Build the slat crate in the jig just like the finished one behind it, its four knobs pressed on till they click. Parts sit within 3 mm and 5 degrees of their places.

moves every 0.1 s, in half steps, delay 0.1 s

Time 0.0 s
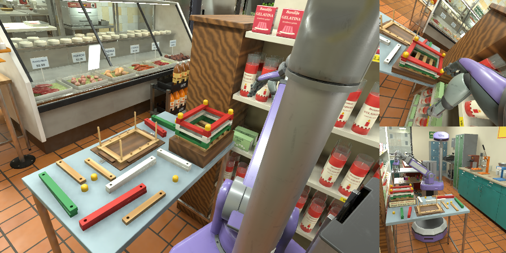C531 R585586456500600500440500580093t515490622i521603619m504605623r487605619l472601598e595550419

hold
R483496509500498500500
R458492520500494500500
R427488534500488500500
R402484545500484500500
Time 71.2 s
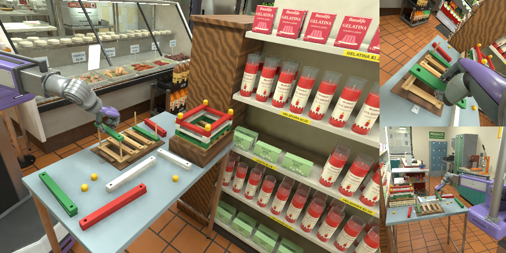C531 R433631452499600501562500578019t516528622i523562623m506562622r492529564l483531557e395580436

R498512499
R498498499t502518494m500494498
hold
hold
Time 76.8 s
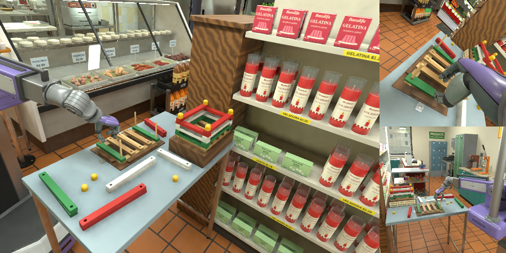C531 R431639450500600499562501579033t515523622i523572623m506572623r491531577l482532569e393587435

R453496401
R449522397500502500500
R449530397
R451534398
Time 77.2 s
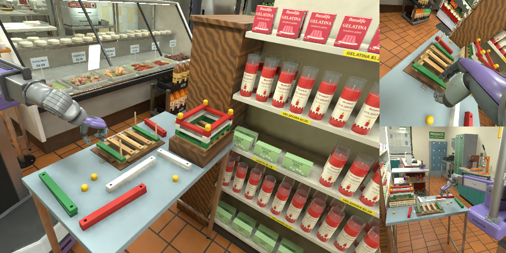C531 R423636433501600500562500578033t515523622i523572623m506572623r492531578l481532570e386584421

R452534399
R451536398499502502500
R451534398
R452532403
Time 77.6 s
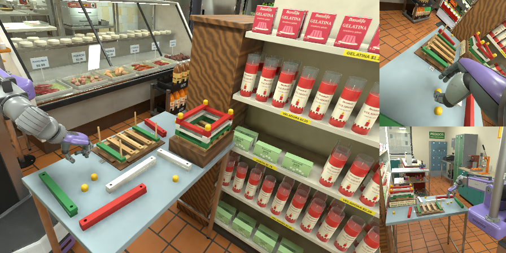C531 R414643414501600500563500578033t515523622i523572623m506572623r492531578l481533570e379589405

R455530409
R462526422
R471520439
R483512465
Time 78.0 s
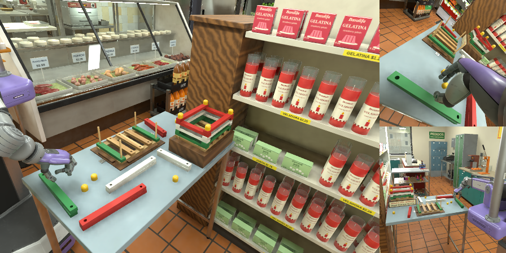C531 R406649397500600500564500577033t515523622i523572623m506572623r492531578l481533570e373595390

hold
hold
hold
hold
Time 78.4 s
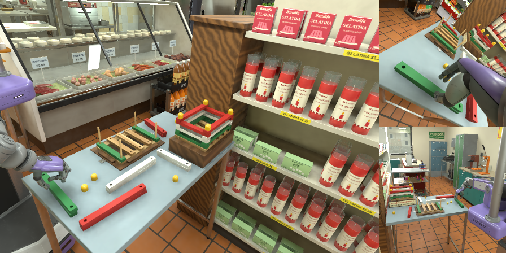C531 R404650392500600500564500577033t515523622i523572623m506572623r492531578l481533570e372596386

hold
R499498502
hold
R501500503
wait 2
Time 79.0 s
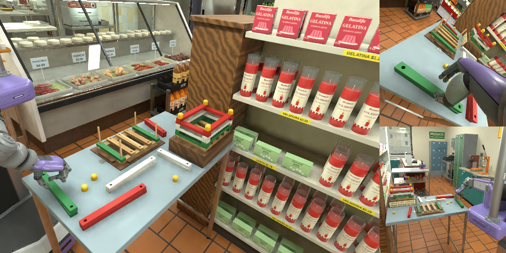C531 R404650393500600499564501577033t515523622i523572623m506572623r492531578l481533570e372596387

hold
R498518499
R498538496503502499500
R498546496
R498538499
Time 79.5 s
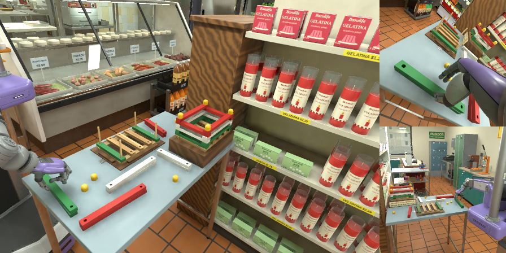C531 R404654392500600500564500577033t515523622i523572623m506572623r492531578l481533570e372599386

R500522500
hold
hold
R497498501
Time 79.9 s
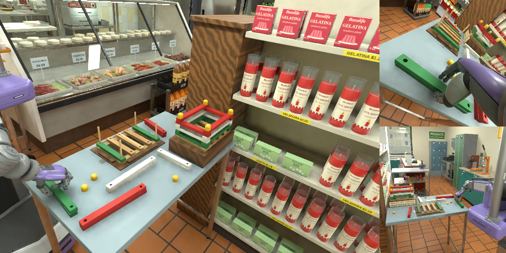C531 R404659392500600501564499577033t515523622i523572623m506572623r492531578l481533570e372604386

hold
hold
Rt500502500i500498500m500498500
Rt500506500i500495500m500495500
hold
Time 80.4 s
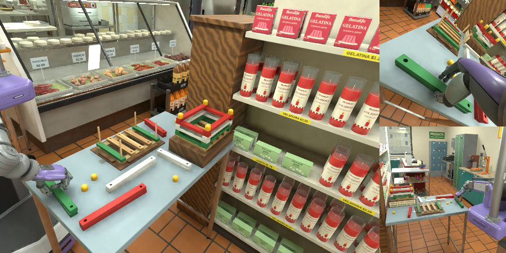C531 R404659392500600501564499577031t515524622i523571623m506570623r492531578l481533570e372603386

Rt500505500i500495500m500495500
Rt500505500i500495500m500495500
Rt500502500i500495500m500495500
Rt500504498i500498499m500498499
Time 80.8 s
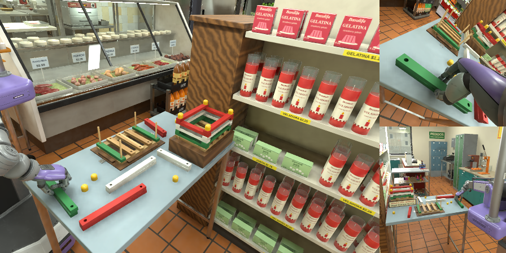C531 R404659392500600501564499577021t515529623i524565623m506565623r492531578l481533570e372603386

Rt501511496i500496499m500496498r500499497l501499498
Rt502517494i499493498m499494497r500499496l502499496
Rt502518494i499492498m499492497r500499496
R500494500i499491498m499491497r500499496l502500496
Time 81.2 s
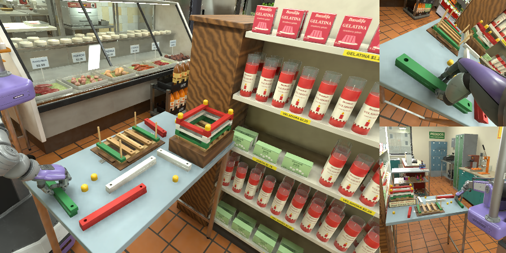C531 R404659392500600501564499577019t515530622i524565623m506565623r492531575l482532567e372603386

R500470500500502500500r500499496l502499496
R502440504500508500500r500499496l501499496
R514414512500522500500r500499496l501499496
R530402524500534500500r500499496l501500496
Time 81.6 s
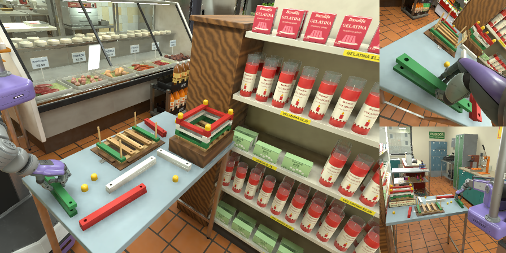C531 R405652393500600500567500575019t515530622i524564623m506565623r492529571l483530562e372599386

R551406539500542500500r500499496
R567420552500542500500r500499496l500500498
R576436565498544499500r500500496l500500498
R578450573499544497500
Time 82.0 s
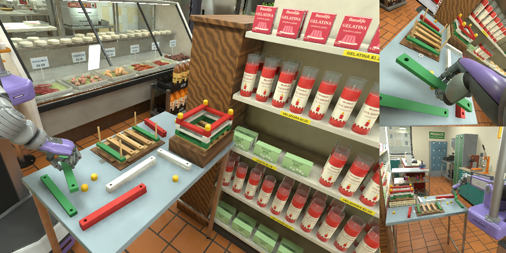C531 R415636400499600500584500555019t515530622i524564623m506565623r492528567l484530558e374585396

R578462584499544497500
R574470589501542498500r500500497l500501500
R567474596501544498500
R561476602501544498500
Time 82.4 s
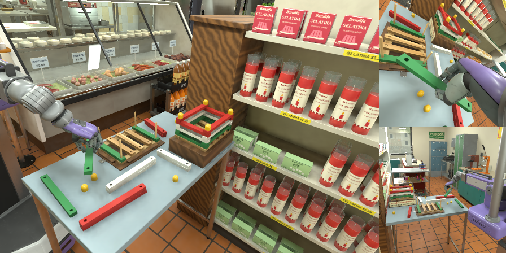C531 R429629416499600500596501528019t515530622i524564623m506565623r492528565l483531557e381578414

R551478608499544497500
R543480610499542497500
R529478614499544497500
R518478617501544498500
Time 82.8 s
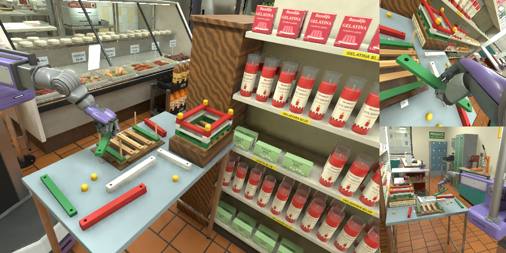C531 R440624439500600499600500496019t515530622i524564623m506565623r492528564l483531556e388574443

R506478617501544498500
R496480618501542498500
R487484619501544498500
R477490616501544498500
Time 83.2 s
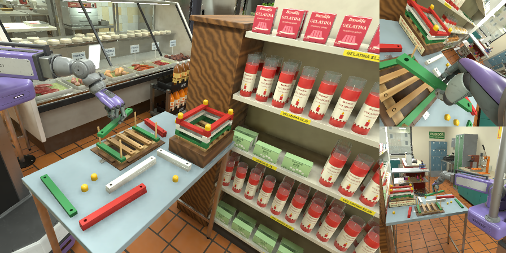C531 R440621459501600499596499472019t515530622i524564623m506565623r492528564l483531556e387572462

R470500608501542498500
R469512598503538499500
R472526572502532501500
R482536543502524501500
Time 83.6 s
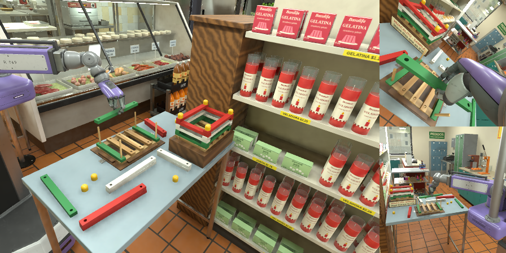C531 R435622479501600499585498447019t515530622i524564623m506565623r492528564l483531556e384573485

R490538517
R497532505
R498518499
R498506499
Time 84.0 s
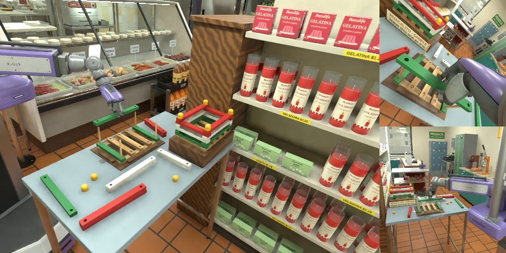C531 R434629483501600499581499441019t515530622i524564623m506565623r492528564l483531556e384578492

hold
R498498499500502500500
hold
hold
hold
